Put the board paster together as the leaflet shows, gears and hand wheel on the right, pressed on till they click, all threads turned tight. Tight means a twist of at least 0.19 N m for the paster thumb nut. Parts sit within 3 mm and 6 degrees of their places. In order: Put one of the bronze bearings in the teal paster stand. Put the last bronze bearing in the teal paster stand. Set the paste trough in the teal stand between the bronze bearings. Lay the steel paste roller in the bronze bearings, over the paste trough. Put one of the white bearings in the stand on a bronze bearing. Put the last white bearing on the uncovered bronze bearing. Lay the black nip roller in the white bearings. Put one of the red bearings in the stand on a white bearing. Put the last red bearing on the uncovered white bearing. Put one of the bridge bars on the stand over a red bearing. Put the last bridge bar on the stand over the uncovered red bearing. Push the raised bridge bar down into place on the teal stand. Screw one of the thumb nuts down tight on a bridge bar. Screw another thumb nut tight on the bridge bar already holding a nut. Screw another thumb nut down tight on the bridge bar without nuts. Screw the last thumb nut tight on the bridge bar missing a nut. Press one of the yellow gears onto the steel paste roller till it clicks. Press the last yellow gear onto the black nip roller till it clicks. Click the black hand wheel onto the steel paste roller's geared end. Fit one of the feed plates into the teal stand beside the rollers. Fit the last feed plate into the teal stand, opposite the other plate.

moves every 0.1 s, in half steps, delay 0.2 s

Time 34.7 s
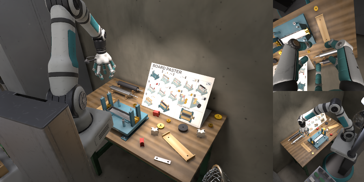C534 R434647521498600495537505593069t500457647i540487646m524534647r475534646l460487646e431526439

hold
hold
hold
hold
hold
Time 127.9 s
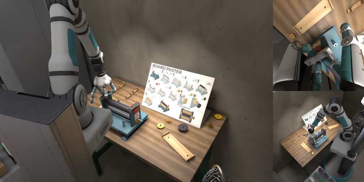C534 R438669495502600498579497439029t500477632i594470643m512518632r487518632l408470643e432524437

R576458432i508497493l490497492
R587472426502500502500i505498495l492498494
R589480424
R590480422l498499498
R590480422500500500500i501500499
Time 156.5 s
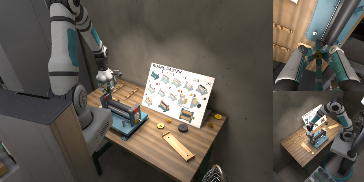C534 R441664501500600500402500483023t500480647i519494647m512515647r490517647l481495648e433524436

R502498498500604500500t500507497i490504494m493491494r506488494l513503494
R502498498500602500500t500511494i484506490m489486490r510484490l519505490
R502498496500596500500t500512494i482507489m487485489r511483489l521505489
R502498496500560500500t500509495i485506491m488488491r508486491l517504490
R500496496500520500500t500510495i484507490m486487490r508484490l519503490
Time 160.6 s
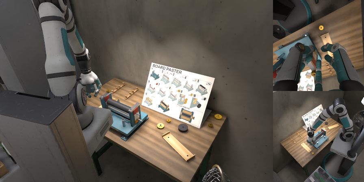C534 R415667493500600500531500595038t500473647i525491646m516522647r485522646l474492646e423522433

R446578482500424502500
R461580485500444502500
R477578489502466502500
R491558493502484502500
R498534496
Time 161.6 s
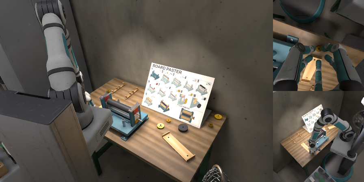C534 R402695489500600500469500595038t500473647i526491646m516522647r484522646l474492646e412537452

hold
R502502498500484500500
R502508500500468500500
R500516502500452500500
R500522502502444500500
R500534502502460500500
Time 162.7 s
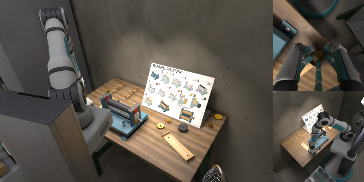C534 R402706490500600500433500574038t500473647i526491646m516522647r484522646l474492646e410547460

Rl499499501
hold
Rt500502500i499501500m498499500r501499500l501500501
Rt500505500i496502500m496496500r502496500l504501500
Rt500505500l505502500
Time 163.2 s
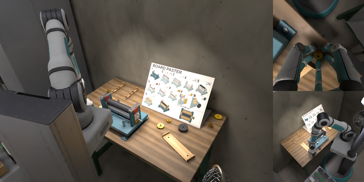C534 R402707490500600500433500574038t500473647i526491646m516522647r484522646l474491647e410547460

Rt500505500i496501500m497496500r503496500l506502500
Rt500505500i496501500m497495500r503496500l505502500
Rt500505500i496501500m497495500r503496500l506502500
Rt500505500i496501500m497495500r503496500l506502500
Rt500500499i496502500m499499499r501500500l501500499
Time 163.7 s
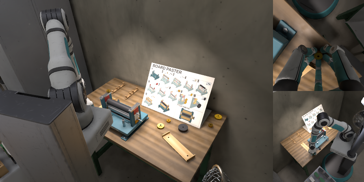C534 R402707490500600500433500574025t500481647i520493646m512516647r488517647l481494647e410547460

Ri495502500r500500499
Rt500502499i499500500m497497498r501498499l503501498
R500496498t500508497i494502496m493491495r505492496l511504495
R500474498t500512495i488504493m490486492r510487493l517506492
R502446498t500513494i485505491m489484490r511486491l519506490
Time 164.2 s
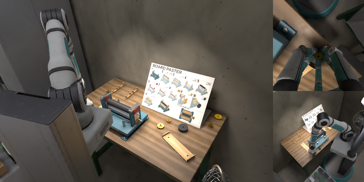C534 R402707490500600500433500574023t500481647i517494647m511516647r488516647l482494647e410547460

R504414498500496500500r510486491
R506392499500488500500i485504491m488484490l518507490
R518392498500464500500t500514493i483505490m486483488r511484489l519508489
R532406498500440500500
R540428499500426500500m487483488
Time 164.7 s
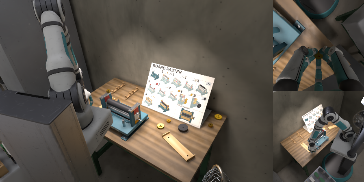C534 R403686490500600500427500569020t500483647i516495646m511515647r490515647l484494647e413534449

R543446497500418498500i483504490l519508488
R543452497500416498500
R543454497500416500500
R542454499498416500500
R542454499500414498500
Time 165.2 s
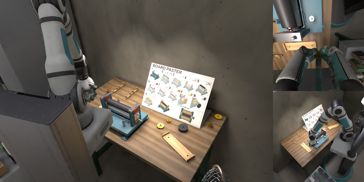C534 R415668490499600501400499494020t500483647i516495646m511515647r490515647l484494647e423521431

R543454497500414498500
R543454497500416500500
R543452497500416500500
R543458497500418498500l518509488
R536490498500432498500
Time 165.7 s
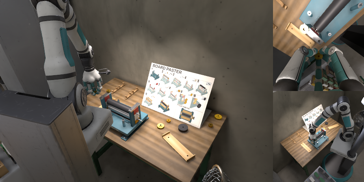C534 R427655490500600500436500423020t500483647i516495646m511515647r490515647l484494647e428517421

R526522499500448500500
R514534500500470500500
R506530499
R500520496
R500508496
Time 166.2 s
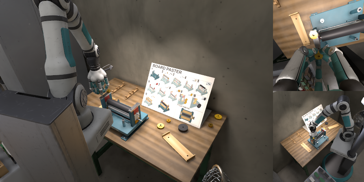C534 R433659490500600500472500404020t500483647i516495646m512515647r490515647l484495647e430518424

hold
hold
hold
R502506498500498500500
R502514498i482503489m486483488l518509489
R502514498500498500500
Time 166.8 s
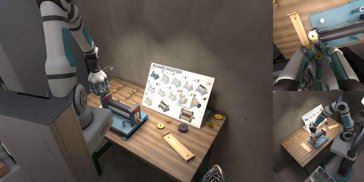C534 R433660490500600500471500404020t500483647i516495646m512515647r490515647l484495647e430519426

R500510498500506500500
R500506496500544500500
R502500496500584500500
R502500496500600500500t500514492i484505490m486484488r509483489l519507489
R502500496500602500500
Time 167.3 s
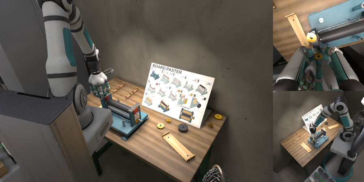C534 R433663490500600500451500413020t500483647i515493646m512514647r491516647l483496647e430520428

R500500496500576500500i485508490m485485488r507481489l520504489
R500500496500534500500
hold
hold
R502500496500494500500t500510495i489506493m490489492r505487493l514503492
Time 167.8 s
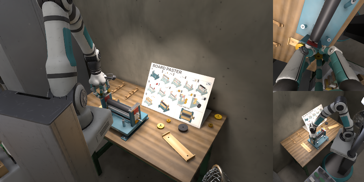C534 R433664490500600500409500459020t500483647i515493646m511514647r491516647l483496647e430520428

R502500496500484500500t500503498i497502498m497497498r502496498l504501498
R507500491500462500500t500499500i500499500m501500500r500501500l500501500
R512500483500440500500i500499500l500501500
R515502478500430500500t500499500i501499500m501500500l500501500
R517502474500434500500t500499500i502499500m501501500r502499499
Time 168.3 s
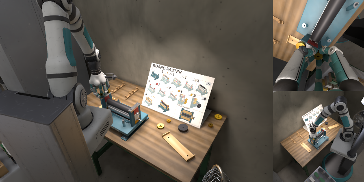C534 R433663489500600500415500447023t500482647i516494646m511516648r489517647l481495648e430519428

R525502479498458500500t500496500i504499500m502503500r501501498l504502497
R530504481t500493500i507498501m503506500r497504499l504502495
R531504479t500491500i511498501m505508500r494506500l506502493
R527502475t500490499i512497500m506509499r492508500l508502491
R522500470t500490499i513497500m506509499r492508500l506504491
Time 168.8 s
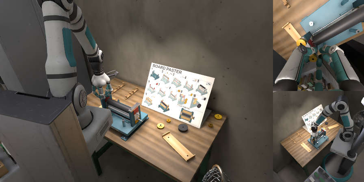C534 R438663487499600501445501416029t500478647i519492646m514517647r488519646l463489652e432519426

R512500467t500492500m505507500r494507500l502505494
R501500470m503505500r497504500l499504497
R495498475l497504500
R486500482t500499500l495505502
R481500492l494504503
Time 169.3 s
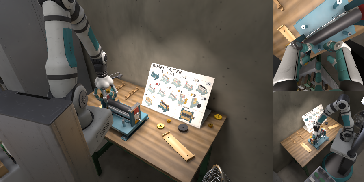C534 R442664480500600500445500417057t500464647i535489646m521529647r479530646l471487641e433517422

R478500501l493503504
R477500511l491501505
R482500520l490499505
R489502527l490497505
R499502528l491496504
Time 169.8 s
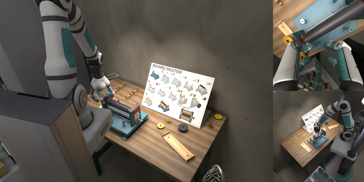C534 R437664479500600500445500416058t500463647i535488646m522530647r478530646l469494643e431517422

R507498523l495493503
R517498514l498492502
R524498505l501496500
R525498495l505497499
R524498483l507498498
